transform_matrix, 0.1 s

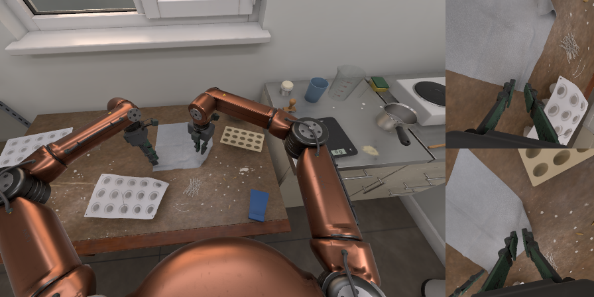R 657 53 66, 2 12 -99, -54 -83 -11, 14. L 635 270 51, -26 -17 -95, -95 -14 29, 25. Camera 193 -6 765, 55 -5 -83, -10 -100 0
right matrix: 0.840 -0.542 0.018 0.657 -0.540 -0.833 0.120 0.053 -0.050 -0.111 -0.993 0.066; gripper: 0.014
left matrix: 0.181 -0.948 -0.261 0.635 -0.975 -0.139 -0.172 0.270 0.127 0.286 -0.950 0.051; gripper: 0.025

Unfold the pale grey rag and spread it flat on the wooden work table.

right matrix: 0.836 -0.548 0.002 0.668 -0.548 -0.836 0.000 0.073 0.002 -0.002 -1.000 0.067
left matrix: 0.181 -0.948 -0.262 0.636 -0.976 -0.139 -0.171 0.294 0.126 0.286 -0.950 0.095; gripper: 0.038
